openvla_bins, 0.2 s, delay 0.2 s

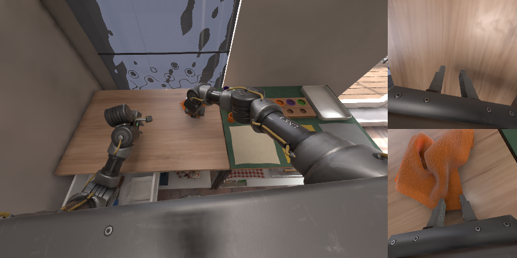R 15 -97 888, 8 11 99, 98 16 -10, 31. L -272 -3 709, 0 22 98, -11 97 -22, 31. Base. Head -6 57. Camera 1437, 0 -54 -84

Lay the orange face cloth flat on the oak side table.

128 128 129 128 128 128 73 128 128 128 128 128 128 72 128 128 128 128 128
